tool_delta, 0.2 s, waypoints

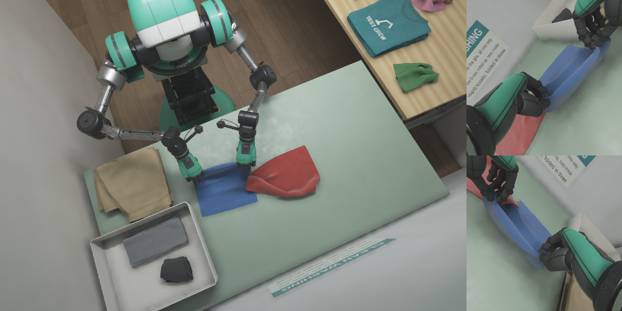R -167 1116 262, 3 100 -3, 54 -5 -84, 0, tips 16 48 121, 21 59 126, 3 55 123, -12 51 122, -27 53 109. L 11 1115 305, -1 100 -5, 8 5 100, 0, tips 18 -44 122, 23 -60 126, 4 -58 125, -13 -53 122, -28 -55 109. Base. Camera 1206, -2 96 29, 100 2 0

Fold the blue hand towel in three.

R493520486500499502500t503524486i498478491m501493497r500500500l500501500 L494480486500500501500t502473486i497520492m501510495r500500500l500499500 B499500500
